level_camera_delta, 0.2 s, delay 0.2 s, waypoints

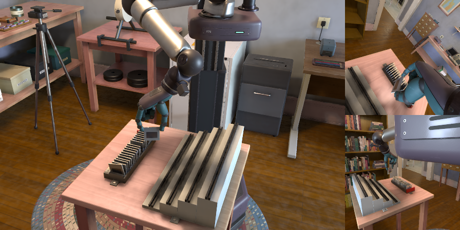R -56 553 857, 0 100 -1, -100 0 -6, 29, tips 15 16 124, 15 76 125, 7 44 65, -10 42 58, -21 40 53. Base. Camera 720, 1 51 86, 100 -2 0

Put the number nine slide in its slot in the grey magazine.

R446546564501542500485t500507499i500494499m500500500r500500500l500500500 B499500500
